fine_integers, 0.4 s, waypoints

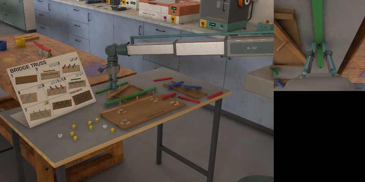R 867 504 18, 0 0 -100, 100 8 0, 19. Base. Camera -704 1674 790, 70 -61 -38, -65 -76 1
86701,50354,1775,-21235,-23124,-65,1867,0,0,0

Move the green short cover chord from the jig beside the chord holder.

86692,50346,1794,-21236,-23122,-66,3384,1,1,0
